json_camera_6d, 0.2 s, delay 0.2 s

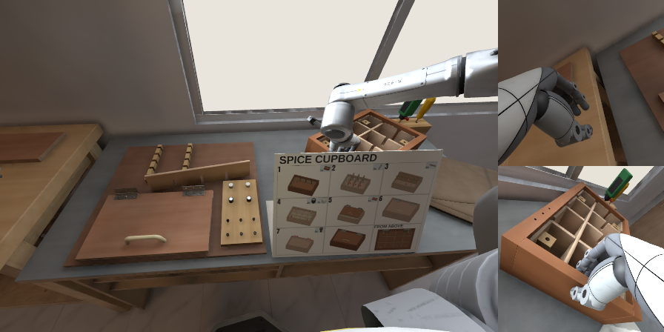R 317 -28 717, 0 69 72, 84 -39 37, 18, tips 16 35 134, 25 69 136, 7 69 135, -11 44 66. L -633 36 468, 0 70 72, 31 68 -66, 24, tips 15 -30 134, 26 -70 135, 6 -70 136, -11 -44 71. Base. Head -13 46. Camera 585, 0 -69 -72
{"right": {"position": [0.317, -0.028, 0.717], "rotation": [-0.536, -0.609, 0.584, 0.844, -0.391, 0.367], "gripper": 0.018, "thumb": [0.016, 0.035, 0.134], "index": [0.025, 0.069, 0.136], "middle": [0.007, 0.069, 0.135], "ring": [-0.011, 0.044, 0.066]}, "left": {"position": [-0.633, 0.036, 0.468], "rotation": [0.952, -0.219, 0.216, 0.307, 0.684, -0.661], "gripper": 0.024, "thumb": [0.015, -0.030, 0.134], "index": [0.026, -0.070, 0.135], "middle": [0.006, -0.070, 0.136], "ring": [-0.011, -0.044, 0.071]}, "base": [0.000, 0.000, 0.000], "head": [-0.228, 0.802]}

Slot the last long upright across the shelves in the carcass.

{"right": {"position": [0.268, -0.041, 0.730], "rotation": [-0.424, -0.655, 0.625, 0.906, -0.304, 0.296], "gripper": 0.003, "thumb": [0.020, 0.073, 0.115], "index": [0.022, 0.045, 0.126], "middle": [0.006, 0.049, 0.125], "ring": [-0.011, 0.045, 0.061]}, "left": {"position": [-0.633, 0.035, 0.470], "rotation": [0.952, -0.220, 0.215, 0.307, 0.684, -0.662], "gripper": 0.024, "thumb": [0.015, -0.030, 0.134], "index": [0.026, -0.070, 0.136], "middle": [0.006, -0.070, 0.136], "ring": [-0.011, -0.044, 0.071]}, "base": [0.000, 0.000, 0.000], "head": [-0.227, 0.802]}
